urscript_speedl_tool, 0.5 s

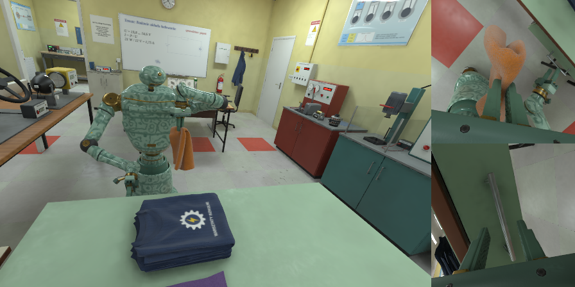R -373 759 810, 23 39 -89, -9 92 38, 41. L -152 399 1019, 3 99 -14, -70 -7 -71, 8. Base. Camera 1459, 5 41 91, 99 -13 0

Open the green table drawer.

speedl(in_tool([-0.001, -0.001, 0.051, 0.00, 0.00, 0.00]), a=5) # right
rq_move(172) # right
speedl(in_tool([0.000, 0.000, 0.000, 0.00, 0.00, 0.00]), a=5) # left
rq_move(245) # left
set_base([0.000, 0.000, 0.000])
